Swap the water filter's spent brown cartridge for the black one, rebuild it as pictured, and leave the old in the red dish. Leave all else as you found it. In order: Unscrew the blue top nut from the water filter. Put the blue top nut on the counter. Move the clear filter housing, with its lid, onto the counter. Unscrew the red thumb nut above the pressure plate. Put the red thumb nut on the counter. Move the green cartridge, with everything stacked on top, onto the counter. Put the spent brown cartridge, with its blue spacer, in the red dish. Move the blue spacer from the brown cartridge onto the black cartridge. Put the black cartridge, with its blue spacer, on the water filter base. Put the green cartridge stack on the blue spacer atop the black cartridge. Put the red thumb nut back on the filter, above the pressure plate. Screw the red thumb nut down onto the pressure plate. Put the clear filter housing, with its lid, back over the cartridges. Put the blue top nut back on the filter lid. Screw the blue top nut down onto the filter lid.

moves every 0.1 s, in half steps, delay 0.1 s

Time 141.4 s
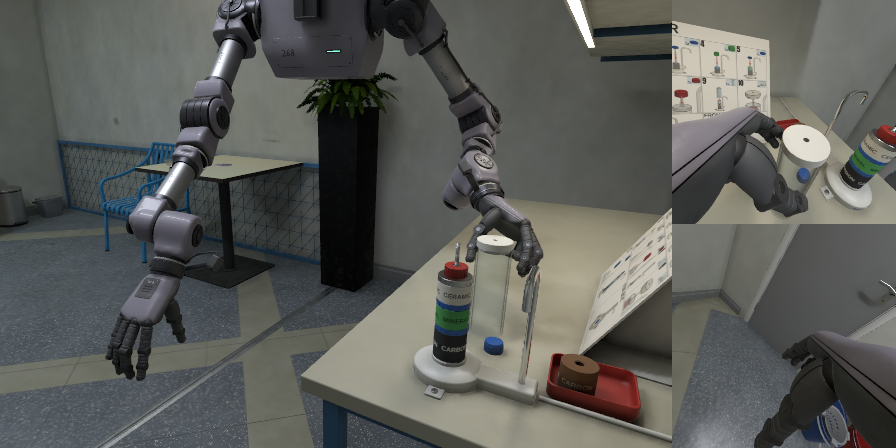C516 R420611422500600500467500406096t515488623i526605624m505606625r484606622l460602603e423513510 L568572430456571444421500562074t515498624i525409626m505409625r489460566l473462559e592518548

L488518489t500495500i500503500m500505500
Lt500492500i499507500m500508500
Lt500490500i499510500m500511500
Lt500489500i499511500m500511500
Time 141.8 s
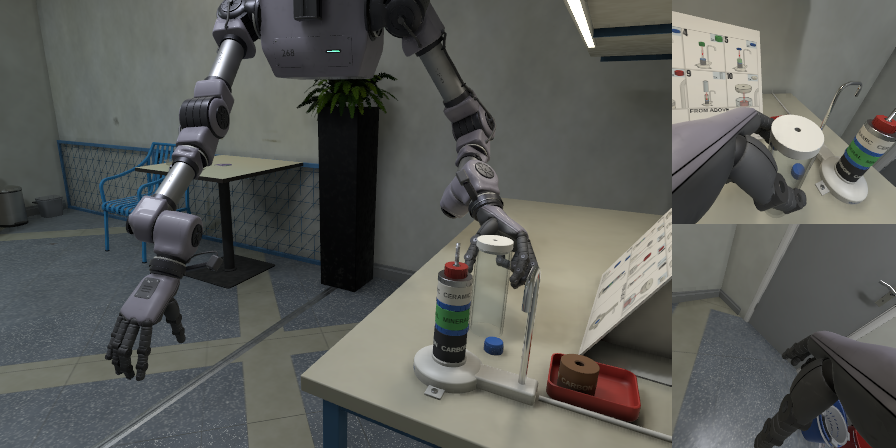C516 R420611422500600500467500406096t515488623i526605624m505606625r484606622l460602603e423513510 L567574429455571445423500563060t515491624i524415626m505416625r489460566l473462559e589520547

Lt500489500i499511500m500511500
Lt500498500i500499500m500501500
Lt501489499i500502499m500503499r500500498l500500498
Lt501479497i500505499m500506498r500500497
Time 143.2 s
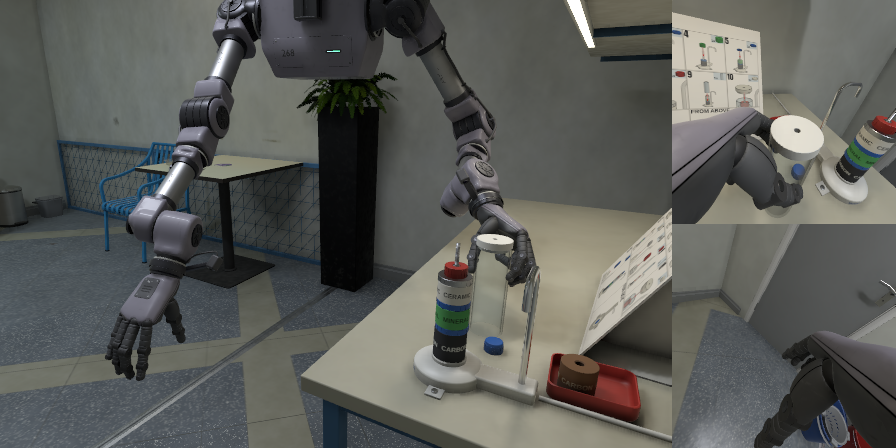C516 R419611422500600500467500406096t515488623i526605624m505606625r484606622l460602603e423513510 L567572429455571446422500563053t514487624i524420625m505419625r488459558l473462553e591519547

L483406478500494500500
L478398473500492500500
L475398470500492500500r500499499l500499499
L471398464500492500500
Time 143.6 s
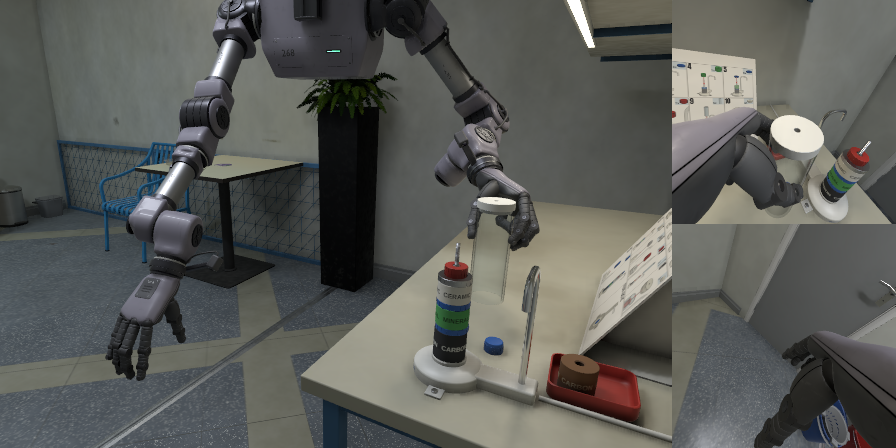C516 R420611422500600500467500406096t515488623i526605624m505606625r484606622l460602603e423513510 L563551424458571444420499560053t515487624i524419625m505419625r488458557l472461551e597515539

L471398463500492500500
L468402459500492500500
L465404456500492500500
L459410451500492500500
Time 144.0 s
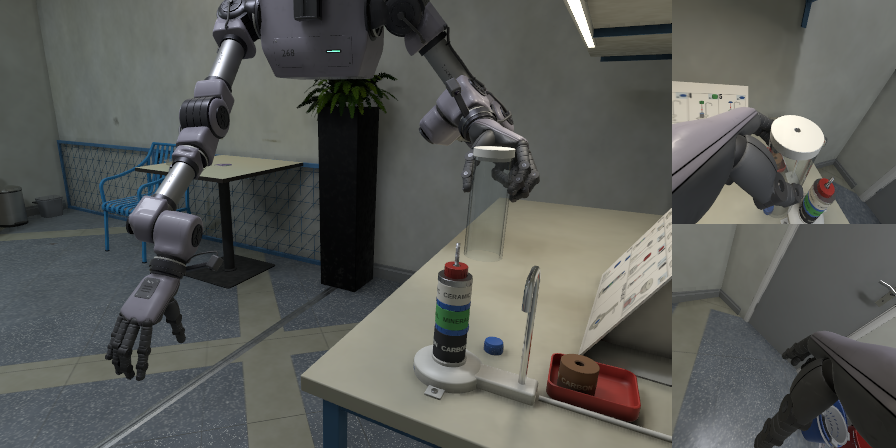C516 R420611422500600500467500406096t515488623i526605624m505606625r484606622l460602603e423513510 L557529415461571441416499555053t515487624i524419625m505419625r488457556l472460551e588522524

L456420446500492500500
L457448444
L458478447499496498500
L465510456499494498500
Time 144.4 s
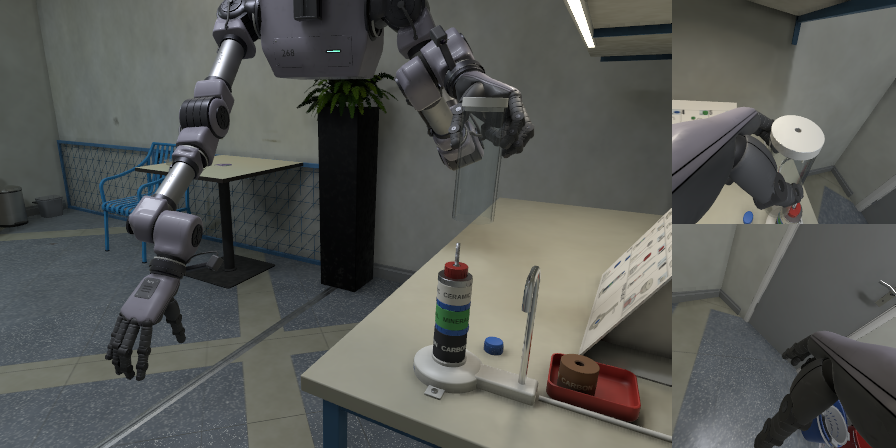C516 R419611422500600500467500406096t515488623i526605624m505606625r484606622l460602603e423513510 L549515405463571440414499551053t515487624i524419625m505419625r488457556l472460551e569529510

L469532463
L481530478498498501500
L494512493
L500502500
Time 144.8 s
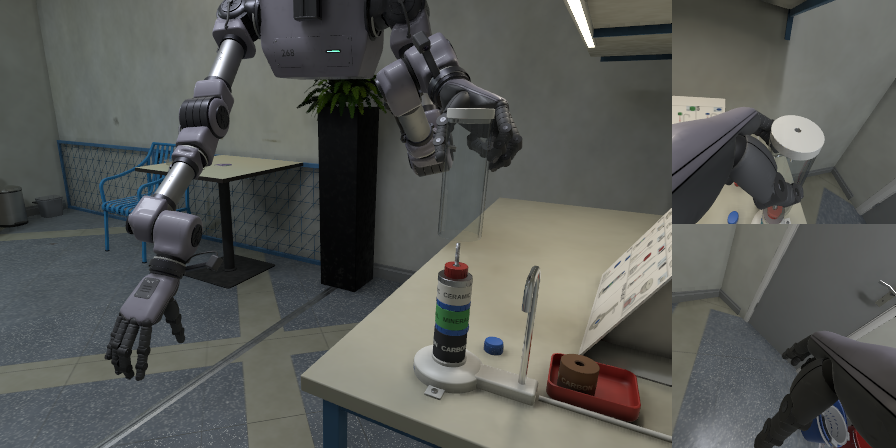C516 R419611422500600500467500406096t515488623i526605624m505606625r484606622l460602603e423513510 L542520397465571439413499549053t515487624i524419625m505419625r488457556l472460551e552532505

hold
hold
L500506500502500499500
L501516502503500497500
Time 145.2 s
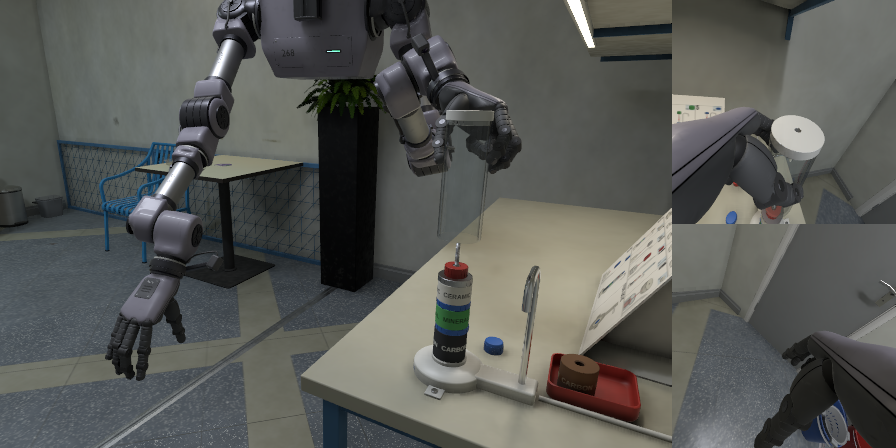C516 R420611422500600500467500406096t515488623i526605624m505606625r484606622l460602603e423513510 L542520397465571439413499549053t515487624i524419625m505419625r488457556l472460551e552532506

L501536502
L501556502
L502570499
L500572500
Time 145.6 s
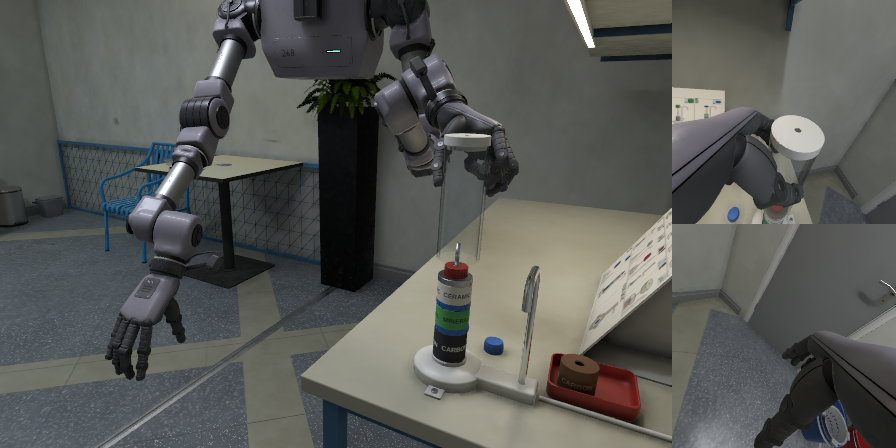C516 R420611422500600500467500406096t515488623i526605624m505606625r484606622l460602603e423513510 L542529398466572440413500549053t515487624i524419625m505419625r488457556l472460551e552533509

L500574500
L501574502
L500572500
L500570500
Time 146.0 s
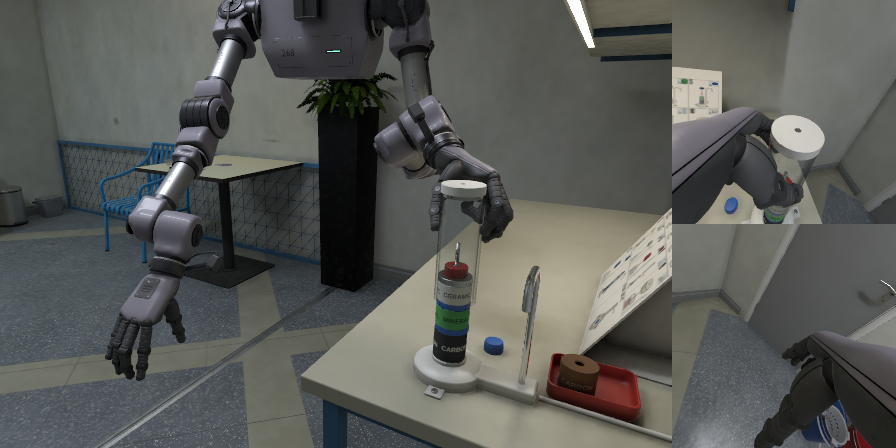C516 R420611422500600500467500406096t515488623i526605624m505606625r484606622l460602603e423513510 L542548398466572440413500549053t515487624i524419625m505419625r488457556l472460551e551535516

L500560500
L501546502
L500528500
L500508500
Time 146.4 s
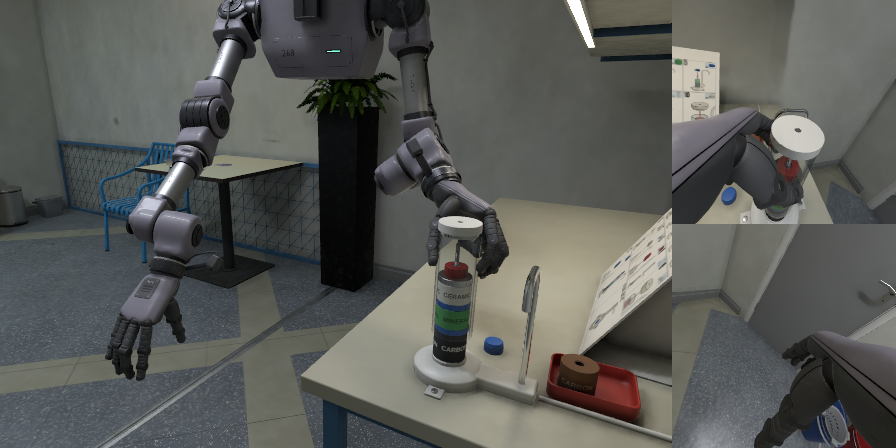C516 R420611422500600500467500406096t515488623i526605624m505606625r484606622l460602603e423513510 L542558398466572440413500549053t515487624i524419625m505419625r488457556l472460551e551536519

hold
hold
L500504500
L500510500
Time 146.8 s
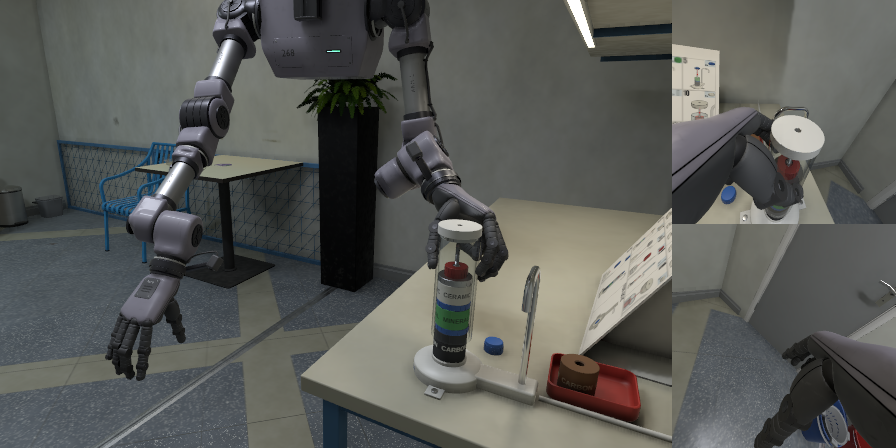C516 R420611422500600500467500406096t515488623i526605624m505606625r484606622l460602603e423513510 L542558398466572440413500549053t515487624i524419625m505419625r488457556l472460551e551536519

L500512500
L502510499
L502510499
L500512500
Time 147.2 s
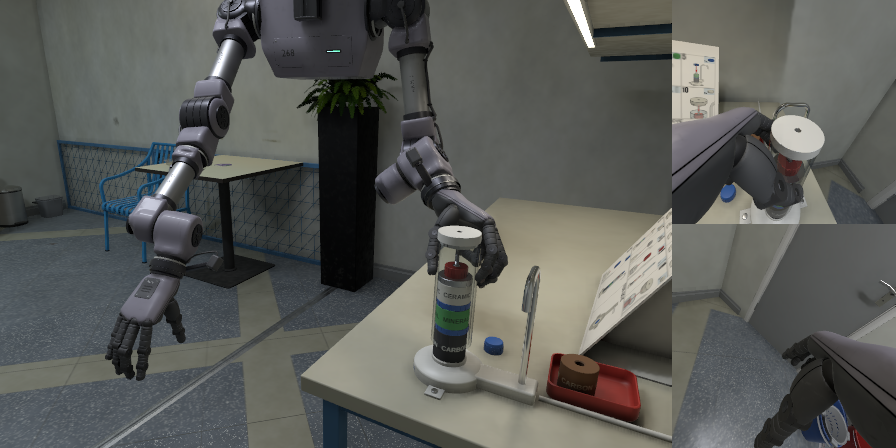C516 R420611422500600500467500406096t515488623i526605624m505606625r484606622l460602603e423513510 L542561398466572440413500549053t515487624i524419625m505419625r488457556l472460551e551536519

L500518500
L500524500
L500526500t503477497m500513497
L500524500
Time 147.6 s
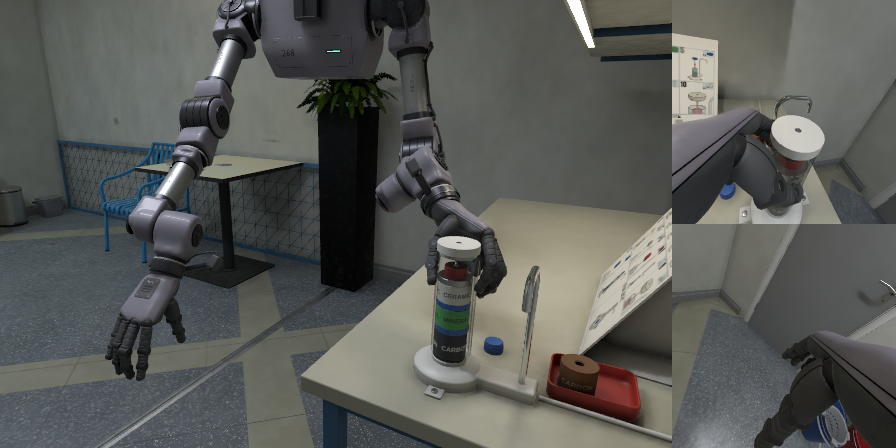C516 R420611422500600500467500406096t515488623i526605624m505606625r484606622l460602603e423513510 L542566398466572440413500549053t515487624i524419625m505419625r488457556l472460551e550536519

L500514500
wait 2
Lt502483498i499508499m500510498
Lt501494500i500503500m500503500
Lt500501500i500499500m500499500
hold
Li500499500m500499500
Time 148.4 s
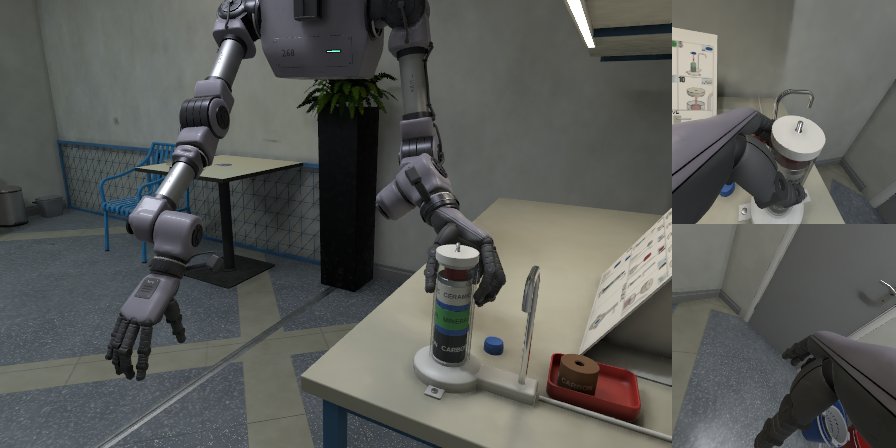C516 R420611422500600500467500406096t515488623i526605624m505606625r484606622l460602603e423513510 L542568398466572440413500549057t516490625i524418626m505418625r488457556l472460551e550536519

Lt500501500i500499500m500499500
Lt500502500i500497500m500497500
Lt500507500i501494500m500493500r500501503l500501502
Lt500509500i501491500m500491500r500502506l500501504
Lt499507500i501494500r500503507l500501505
Lt499503500m500497500r500501506l500501505
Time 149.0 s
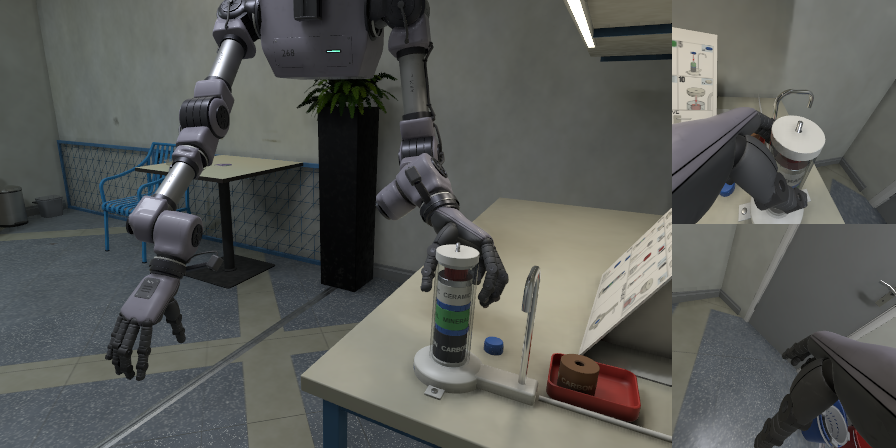C516 R420611422500600500467500406096t515488623i526605624m505606625r484606622l460602603e423513510 L542568398466572440413500549071t516497625i524411626m505410625r488459560l473461553e550536519

Li500499500r500500504l500501504
Lr500500503l500501504
hold
L502498501r500500501
L512490513505506496500
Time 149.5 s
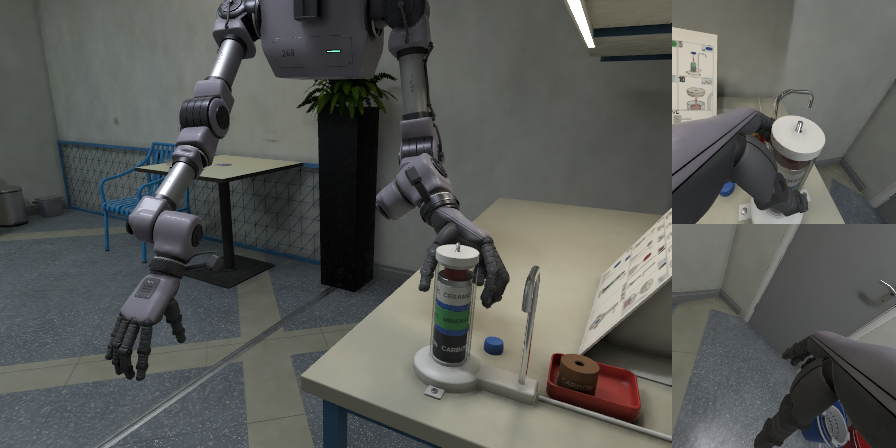C516 R420611422500600500467500406096t515488623i526605624m505606625r484606622l460602603e423513510 L542568398466572440413500549075t515498625i525409626m505409625r489460566l473462559e550536519

L526486526512514492500
L540500530524526483500
L545522527532538474500i500501500m500502500
L543538519536546467500t500497500i500504500m500505500
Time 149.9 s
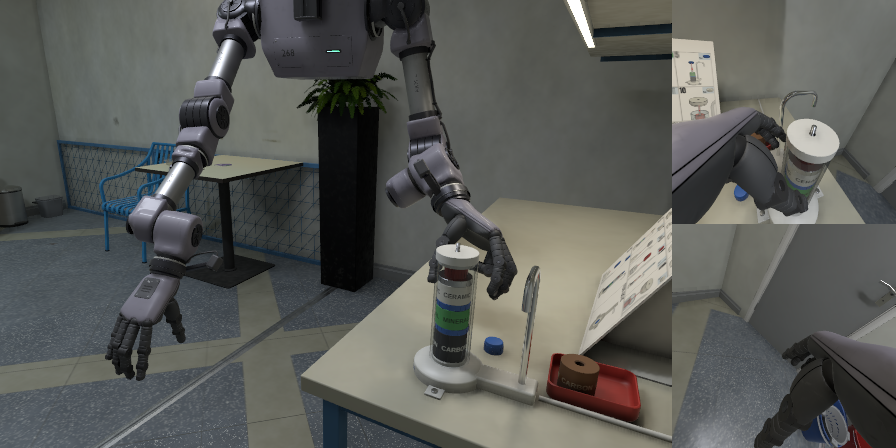C516 R420611422500600500467500406096t515488623i526605624m505606625r484606622l460602603e423513510 L549568403466582454421501561075t515498625i525409626m505409625r489460566l473462560e561534521

L540544516537548462500t500493500i499507500m500508500
L537548512536548457500t500490500i499510500m500510500
L537552514531548456500t500490500i499511500m500510500
L536548517523540462500t500491500i500504500m500505500
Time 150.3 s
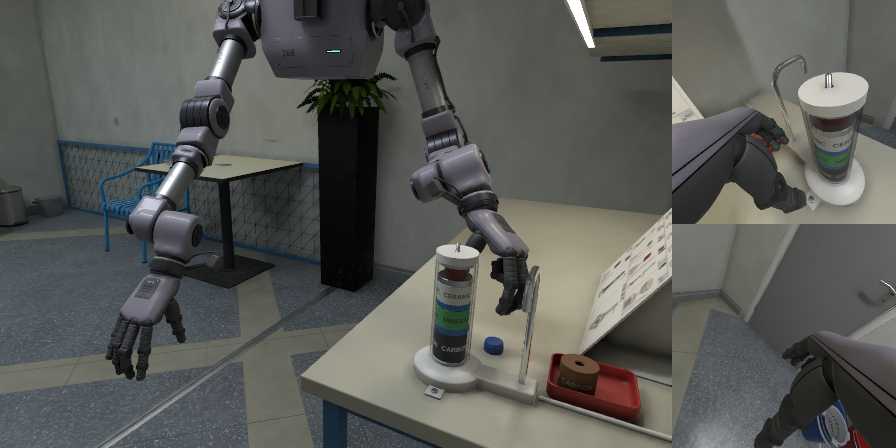C516 R420611422500600500467500406096t515488623i526605624m505606625r484606622l460602603e423513510 L558578408483598488447501585058t515491625i524417626m505418626r489460566l473462560e566532516

L534538517514530469500t500498500i500504500m500504500
L520522513507518481500t500498500i500502500
L505508505t500501500i500501500m500501500
Lt501494499i500503499m500504499r500500499l500500499
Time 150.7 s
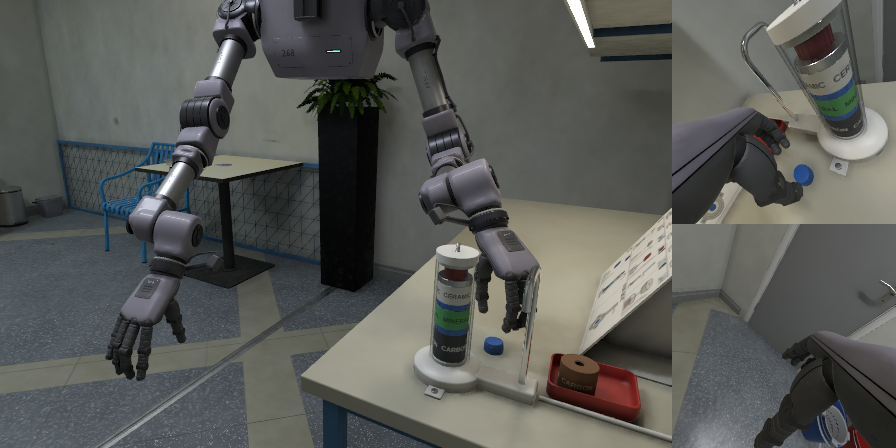C516 R420611422500600500467500406096t515488623i526605624m505606625r484606622l460602603e423513510 L564585411500600500465500594048t515486625i523422626m505423626r489460566l473462560e566531516

Lt500499500i500501500m500501500r500500501l500501500
L500504500t500497500i500502500m500502500r500500501l500501500
L498528501t499500500i500499500m500498500r500500501
L498552499502500499500t500499500m500499500
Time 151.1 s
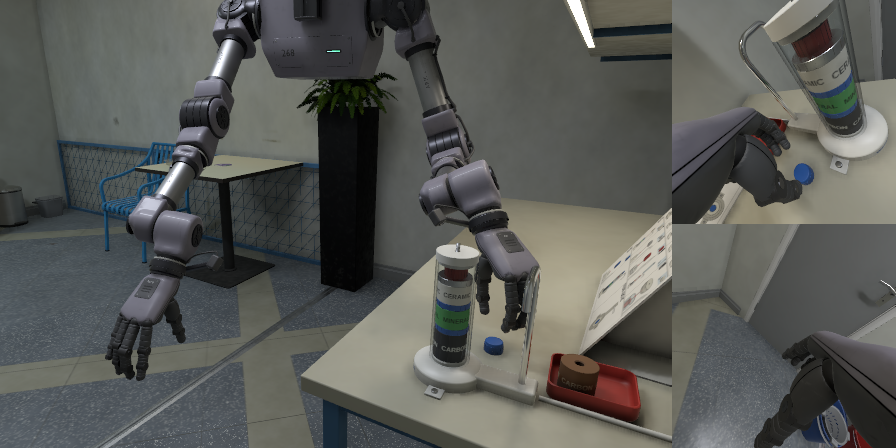C516 R420611422500600500467500406096t515488623i526605624m505606625r484606622l460602603e423513510 L564586411500600500465500594044t515483625i523424625m505425625r489460567l473463559e565532516

L498558499l500499500
L498546499
L500528500
hold
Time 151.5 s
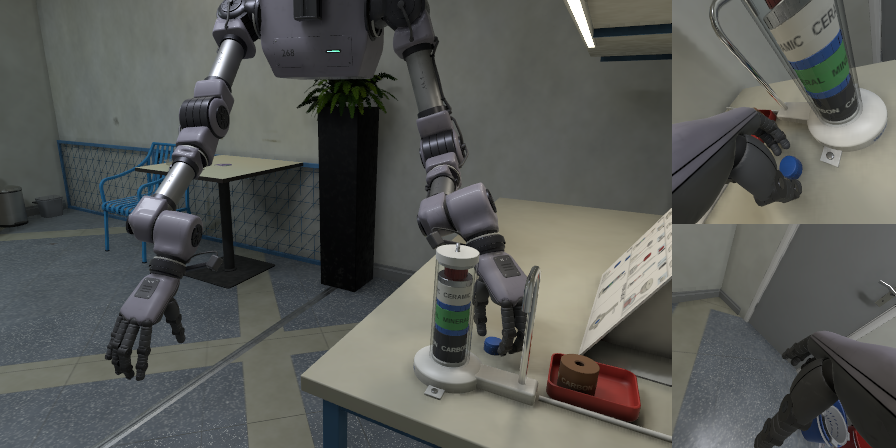C516 R420611422500600500467500406096t515488623i526605624m505606625r484606622l460602603e423513510 L564597411500600501465499594044t515483625i523423625m505424625r489460567l473462559e561533514

hold
Lt500498500i500501500m500502500
Lt500494500i500505500m500505500
Lt500491500i499508500m500508500
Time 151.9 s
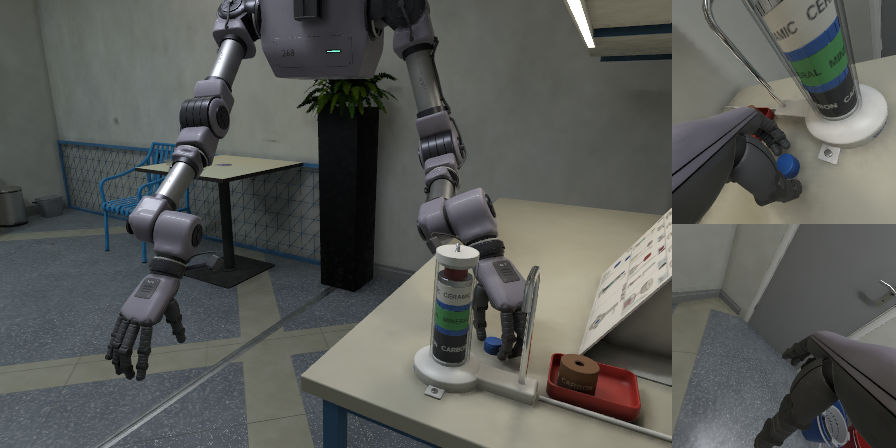C516 R420611422500600500467500406096t515488623i526605624m505606625r484606622l460602603e423513510 L564598411500600500465500594041t515481625i523424625m505426625r489460567l473462559e561533514

Lt500489500i499510500m500510500
Lt500488500i499511500m500511500
Lt500490500i499511500m500511500
Lt500497499i500499500m500501499r500500499
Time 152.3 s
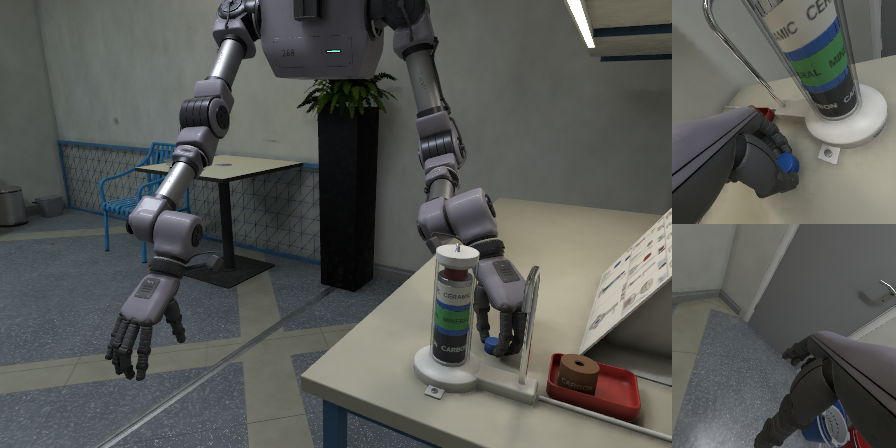C516 R420611422500600500467500406096t515488623i526605624m505606625r484606622l460602603e423513510 L564598411500600500465500594023t515472626i522435626m505435626r489460567l473462559e561533514

Lt501490496i500501498m500503497r500500497l500500498
Lt502482494i500503498m500505496
Li500506498m500507497r500500497l500500497
L500500500i499508498m500510496r500500497
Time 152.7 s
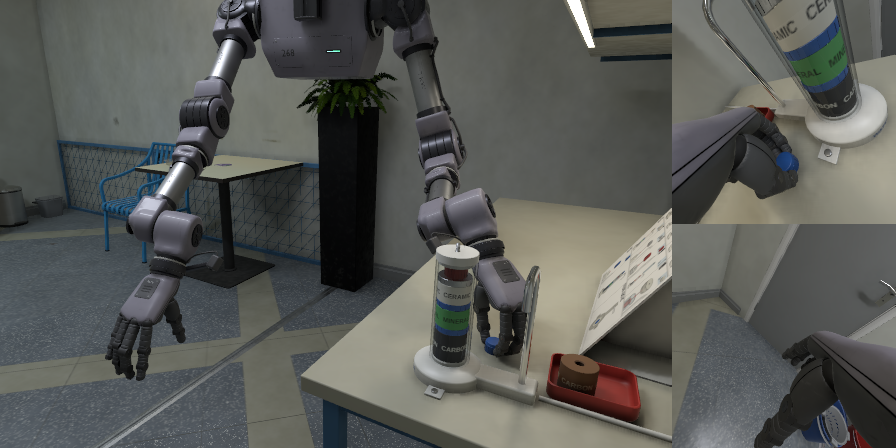C516 R420611422500600500467500406096t515488623i526605624m505606625r484606622l460602603e423513510 L564598411500600500465500594022t515470624i522433625m505433625r489460564l473462558e561533514

Lt501488496i499507498m500509497r500500497l500500498
Lt500491498i500506499m500508498r500500497l500500498
Lt500490497r500500497l500500498
Ll500500498
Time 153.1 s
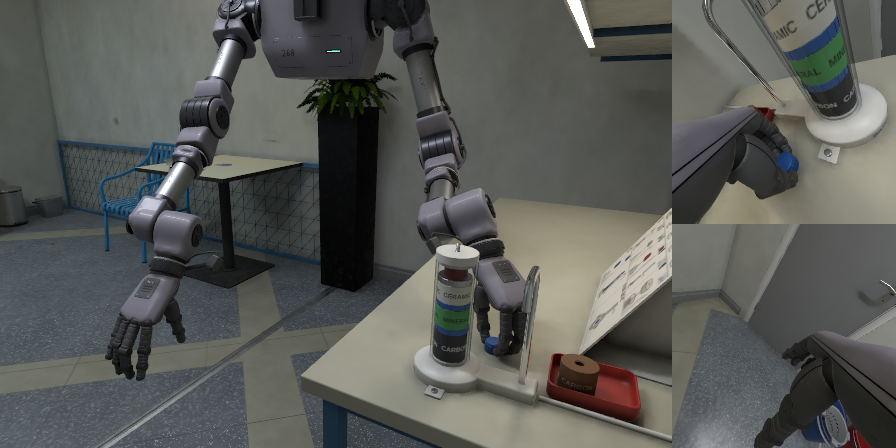C516 R420611422500600500467500406096t515488623i526605624m505606625r484606622l460602603e423513510 L564598411500600500465500594022t515471624i522434625m505434626r489460560l473462555e561533514

L500496500i500504499r500499497l500499498
L500478500
L500454500500498500500
L498426499t501489497m500507497r500499499l500499498
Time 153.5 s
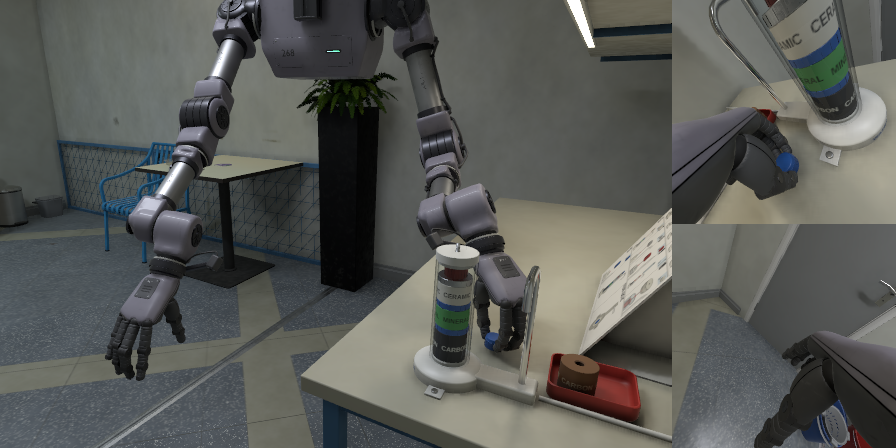C516 R420611422500600500467500406096t515488623i526605624m505606625r484606622l460602603e423513510 L564593411500600500464500593022t515471624i522434625m505434626r488459557l473461553e563532515

L496404495t501488497i500505499
L494394493t501486496i500506498m500508496r500499499
L490390493500498500500t501485495i500507498m500509496r500499499l500499499
L482392488t501484495
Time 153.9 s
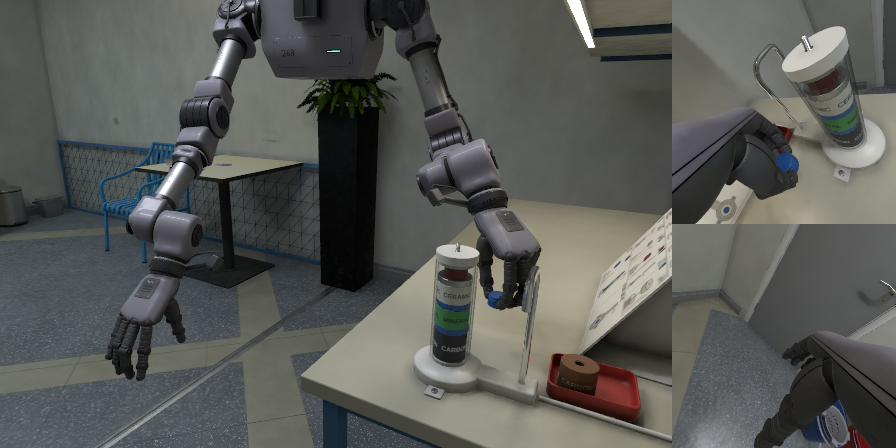C516 R420611422500600500467500406096t515488623i526605624m505606625r484606622l460602603e423513510 L562571410500600500463500593021t515471624i522435625m505434625r488458556l472460551e568530514

L477392484m500509497
L469394478502498499500
L459404472
L444432464
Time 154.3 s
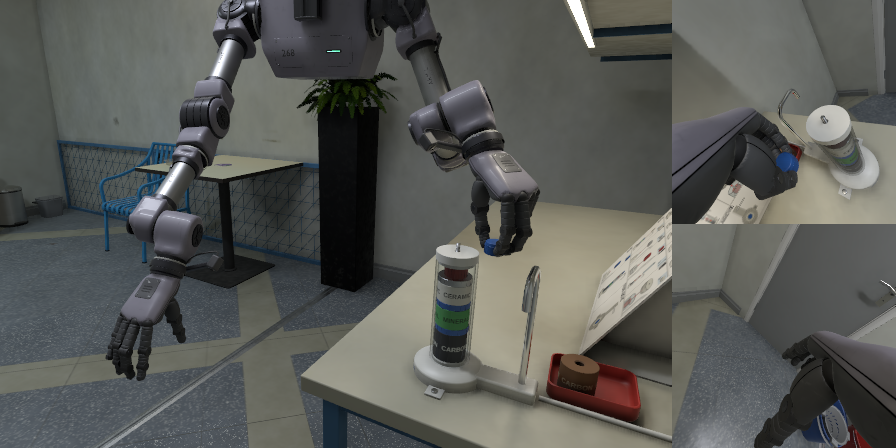C516 R420611422500600500467500406096t515488623i526605624m505606625r484606622l460602603e423513510 L556549406500600500462500593021t515471624i522435625m505434625r488457556l472460551e564529504

L434456458500498500500
L435480460
L442494464t501489497i500504499m500507497
L465500479
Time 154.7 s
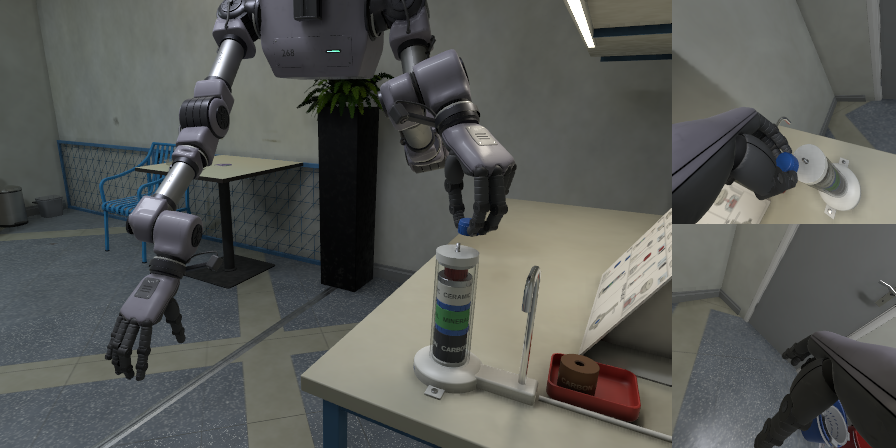C516 R419611422500600500467500406096t515488623i526605624m505606625r484606622l460602603e423513510 L542543398500600500461500592021t515471624i522435625m505434625r488457556l472460551e546528494

hold
Lm500507498
hold
L500502500
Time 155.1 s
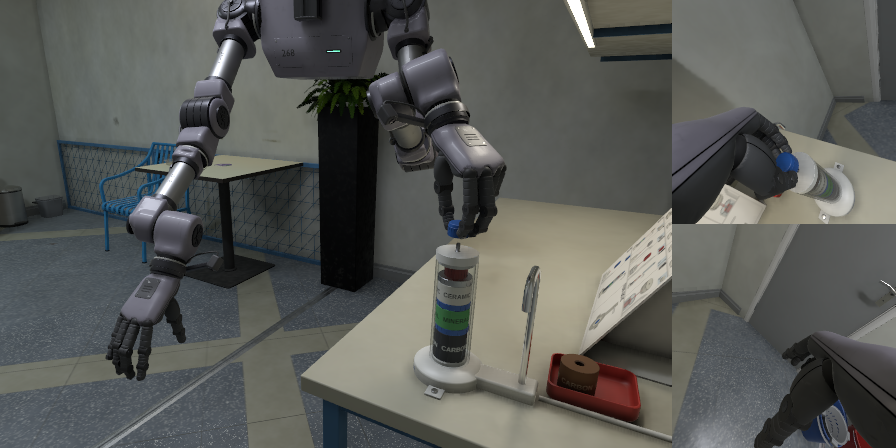C516 R420611422500600500467500406096t515488623i526605624m505606625r484606622l460602603e423513510 L541543397500600500461500592022t515471624i522434625m505434625r488457556l472460551e544528493

L502510499
L502518499501502502500
L502522499
L500522500
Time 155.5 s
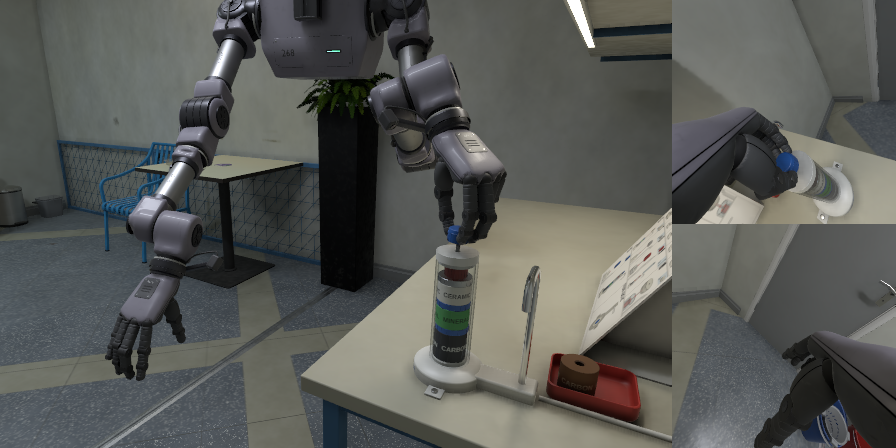C516 R420611422500600500467500406096t515488623i526605624m505606625r484606622l460602603e423513510 L541546397500600500462499593022t515471624i522434625m505434625r488457556l472460551e545528494

L500514500
L500506500
hold
Lt502486496i500505499m500508497
L500502500500506500500t502483496i500506499m500509497
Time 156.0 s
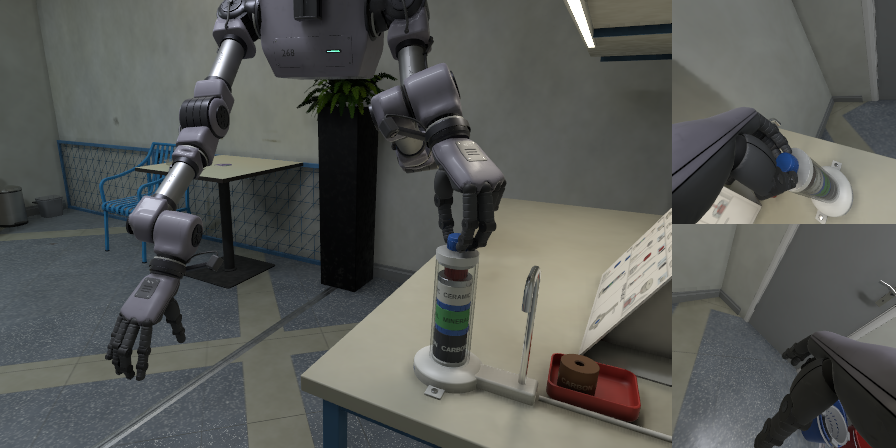C516 R420611422500600500467500406096t515488623i526605624m505606625r484606622l460602603e423513510 L541548397500600500462500593022t515471624i522435625m505434625r488457556l472460551e545528495

L500502500500546500500
L500502500500588500500
L500502500500608500500t501483495
L500502500501612502500
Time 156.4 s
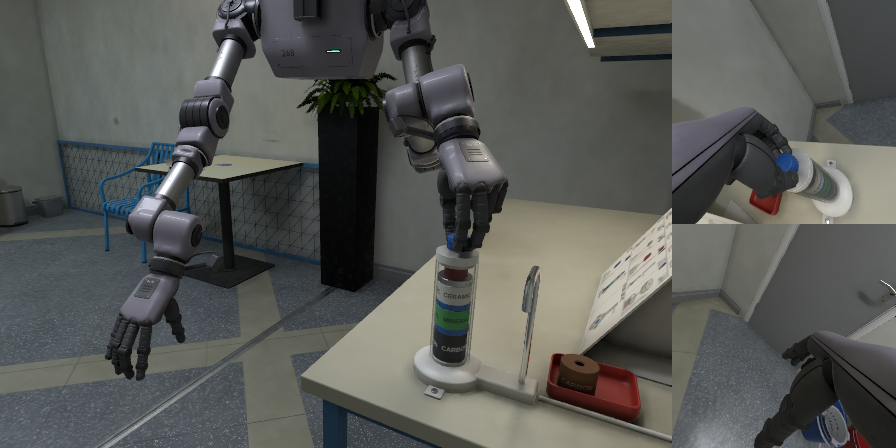C516 R420611422500600500467500406096t515488623i526605624m505606625r484606622l460602603e423513510 L541548397500600500494500600021t516471625i522436625m505435625r488457556l472460551e554528496

L500502500501612502500
L500502500499606502500t500487497i500504499m500506498
L499500498499566504500t500496499i500501499m500502499
Lt500501500i500499500m500499500
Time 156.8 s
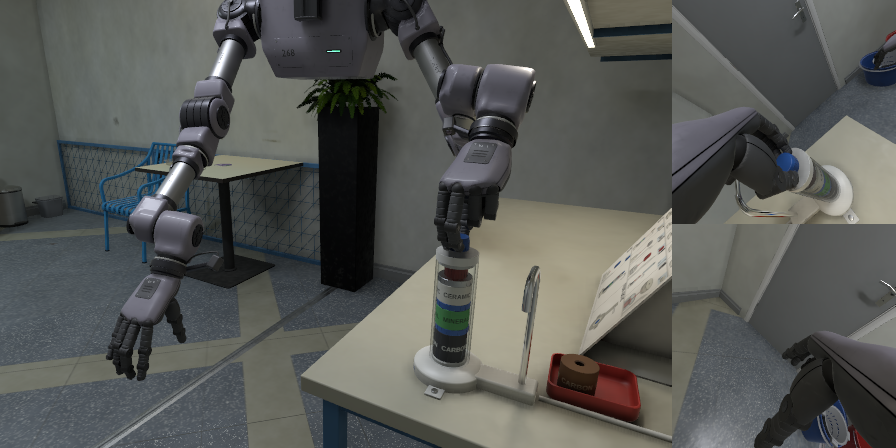C516 R420611422500600500467500406096t515488623i526605624m505606625r484606622l460602603e423513510 L541548397501600500569499573021t516472625i522436625m505436625r488457556l472460551e572519490

hold
Li500499500m500499500
Lt499500500i500498500m500498500
Lt500502500i500497500m500496500
Lt499506499i501493500m500493500r500501503l500501502
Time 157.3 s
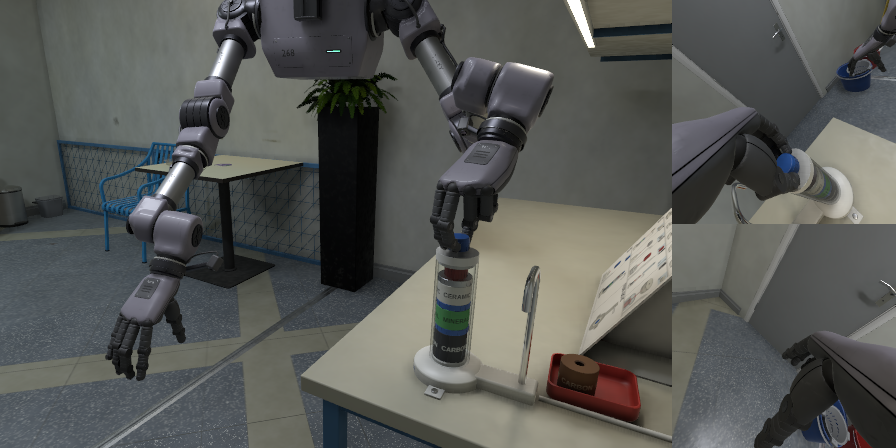C516 R420611422500600500467500406096t515488623i526605624m505606625r484606622l460602603e423513510 L541548397500600500576500565025t516474625i522434625m505434625r488457556l472460551e573517489

Lt499510499i501490500m500490500r500501505l501502505
Lt499512499i501488500m500489500r500501505l501502506
Lm500491500r500501506l500502506
Lt500505500i500495500r500501505
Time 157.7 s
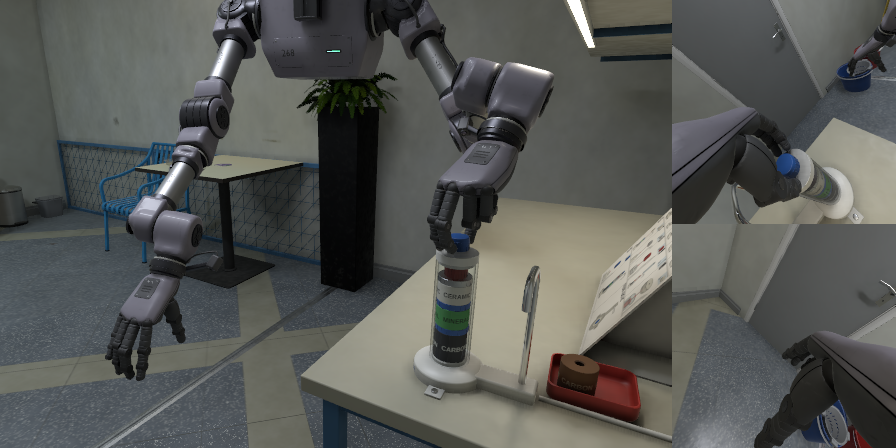C516 R420611422500600500467500406096t515488623i526605624m505606625r484606622l460602603e423513510 L541548397499600500576500565048t515485624i523422625m505422625r488458560l473462556e573517489

Lr500501504l500500503
Lr500501503
Ll500500501
Lt500499500
L500500500500496500500
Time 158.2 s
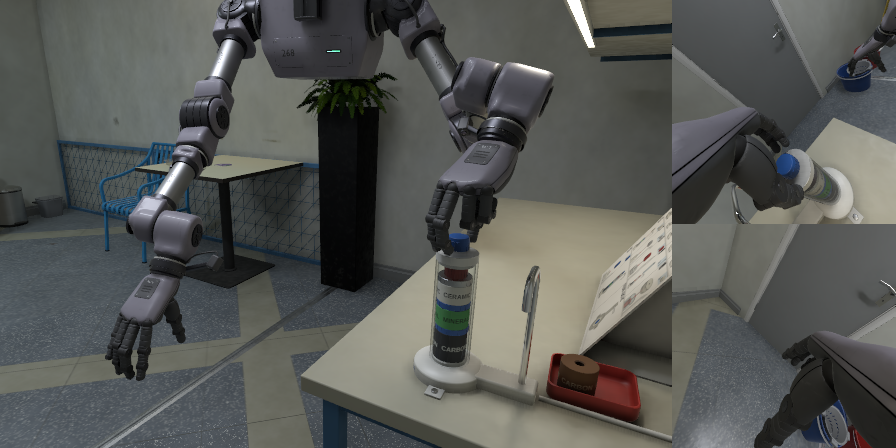C516 R420611422500600500467500406096t515488623i526605624m505606625r484606622l460602603e423513510 L541548397499600500576500565054t515488624i524419625m505419625r489460566l473462560e573517489

L500502500500470500500
L501502502500442500500
L499502502500428500500
L498500501500426500500
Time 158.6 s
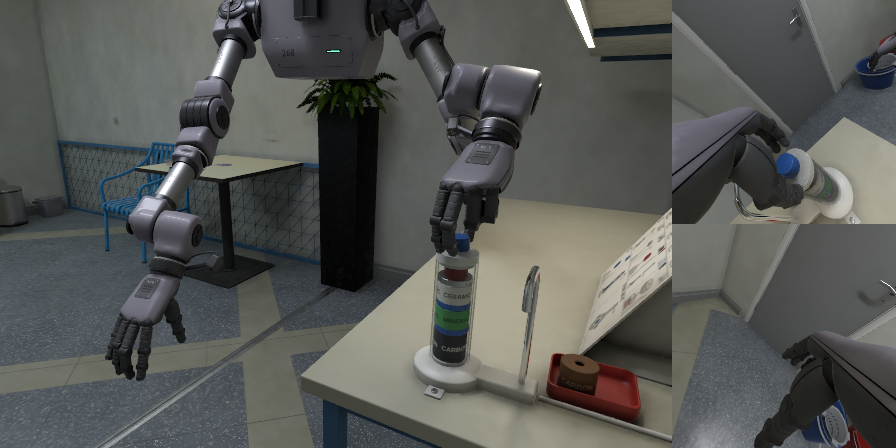C516 R420611422500600500467500406096t515488623i526605624m505606625r484606622l460602603e423513510 L541548397499600500554500584054t515488624i524419625m505419625r489460566l473462560e569522494

L499500498499426498500
L500500500499430498500t500501500i500498500m500498500
L498500501499454498500t500503500i500496500m500497500
L500500500
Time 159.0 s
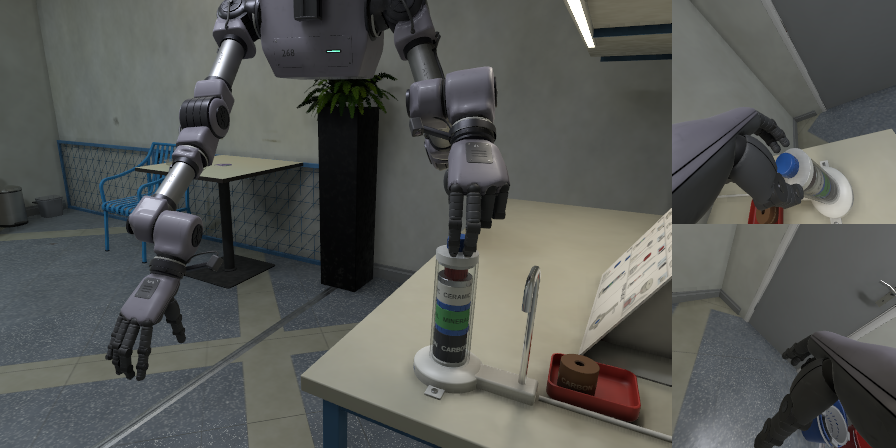C516 R419611422500600500467500406096t515488623i526605624m505606625r484606622l460602603e423513510 L541548397499600500506500600055t515488624i524418625m505418625r489460566l473463560e557527496

hold
L499500496
L482502474
L474502453
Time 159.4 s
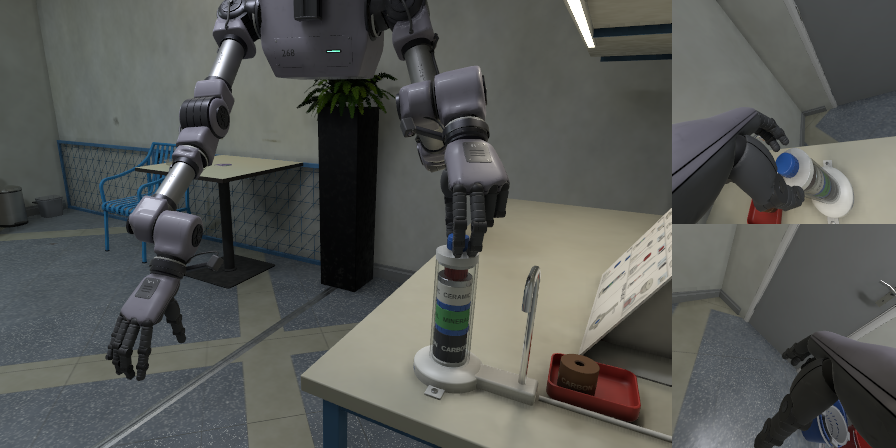C516 R420611422500600500467500406096t515488623i526605624m505606625r484606622l460602603e423513510 L541548396500600500502500600060t515490624i524416625m505416625r489460566l473463560e554527494

L502500464
L538500487500500500500
L548500480
L534498457t494493501
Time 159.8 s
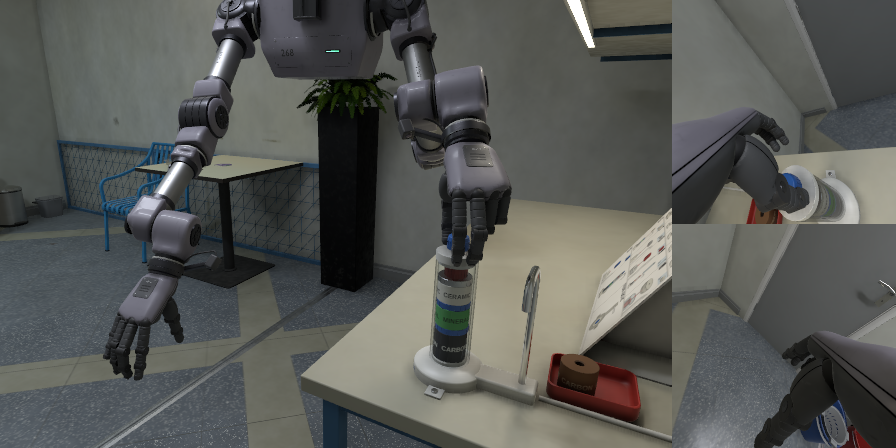C516 R419611423500600500467500406096t515488623i526605624m505606625r484606622l460602603e422513510 L542549390499600501502499600067t520498624i524416625m505416625r489460566l473463560e556524490

L497496445t495488500
L464496454t500487501
L448500492t504490500
L455502523t502498500
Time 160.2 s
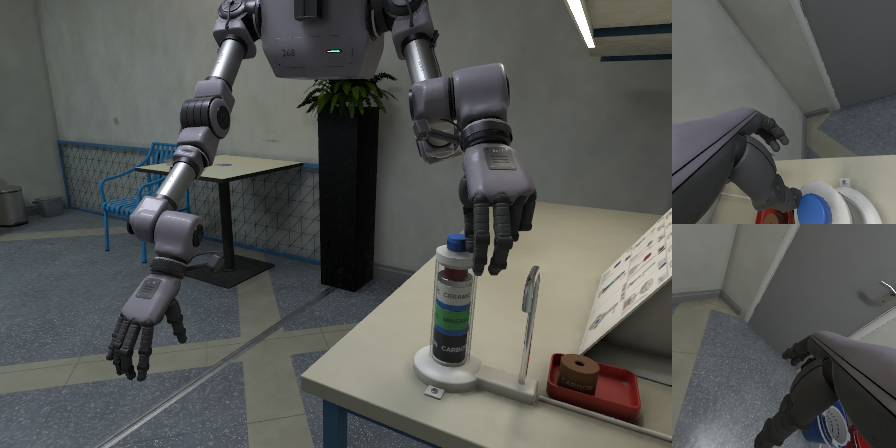C516 R419610422500600500467500406096t515488623i526605624m505606625r484606622l460602603e423513510 L540548381499600500503500600057t513488624i524416625m505416625r489460566l473463560e549521484

L481502543t502503500
L507500548
L534500532
L551500511t499504500
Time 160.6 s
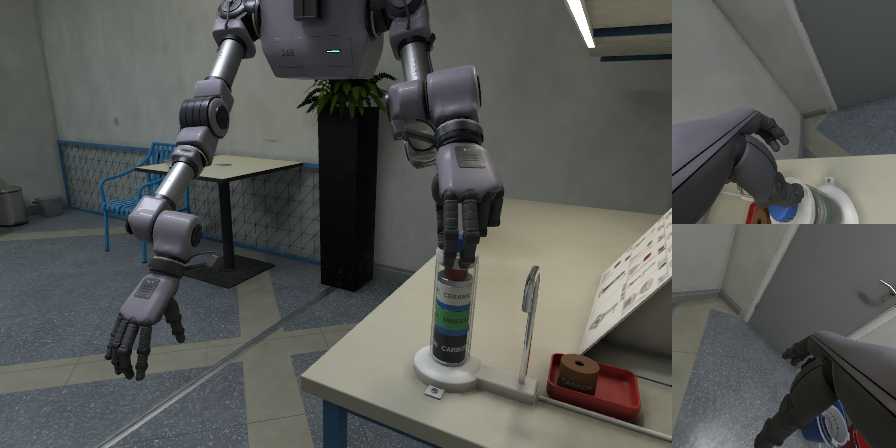C516 R419611422500600500467500406096t515488623i526605624m505606625r484606622l460602603e422512510 L537548390500600500502500600057t517488625i524416625m505416625r489460566l473463560e551525491

L548500480t495503500
L533498455t492497500
L499496446t493490500
L466494453t499487500
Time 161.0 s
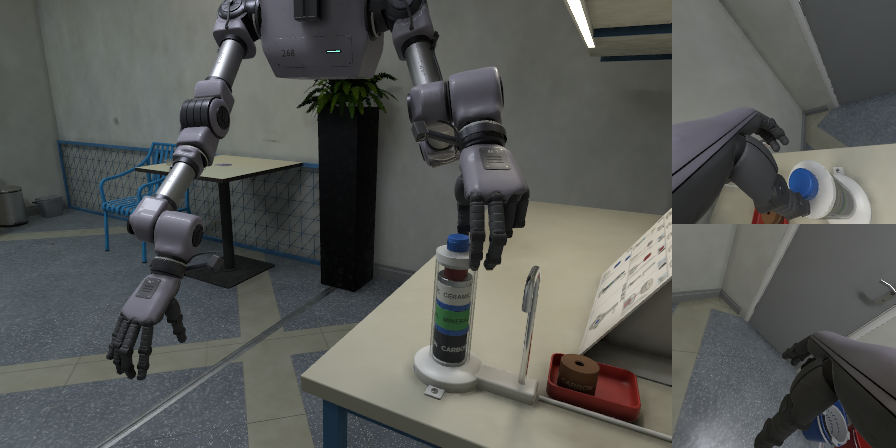C516 R420611423500600500467500406096t515488623i526605624m505606625r484606622l460602603e423513510 L545549385500600501502499600070t511500624i524416625m505416625r489460566l473463560e554522486

L447498488t504488500
L452502522t505494500
L478502541t503500500
L507500546t502503501
